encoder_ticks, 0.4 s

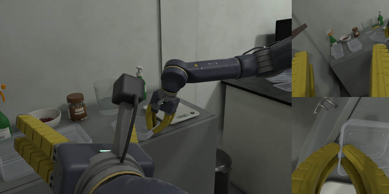R joints 42 48 -50 93 -155 87 -68, 651 -380 824, 35 4 -94, 91 -24 33, 1. L joints 21 46 -17 127 -125 41 -31, 586 191 1138, 69 -72 -7, -71 -65 -28, 110. Camera 380 478 1320, 30 -88 -37, -95 -31 -5
2525,2597,1478,3102,289,3041,1280,1,2291,2574,1858,3493,625,2509,1694,110

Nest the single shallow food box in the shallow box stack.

2529,2599,1477,3106,290,3047,1280,0,2291,2574,1858,3493,625,2509,1694,110
